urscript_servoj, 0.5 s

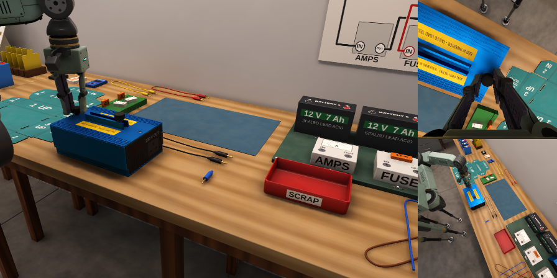R joints -89 111 65 128 58 95 110, 537 96 910, 0 0 -100, -42 91 0, 24. Torso joints 542. Base. Camera 9 -541 1209, 80 39 -45, 45 -89 3
servoj([-1.5458, 1.9353, 1.1308, 2.2337, 1.0138, 1.6653, 1.9152])
rq_move(203)
set_torso([0.542])
set_base([0.000, 0.000, 0.0000])

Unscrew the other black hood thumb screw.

servoj([-1.5530, 1.9514, 1.1310, 2.2306, 1.0030, 1.6557, 0.7279])
rq_move(255)
set_base([0.000, 0.000, 0.0001])
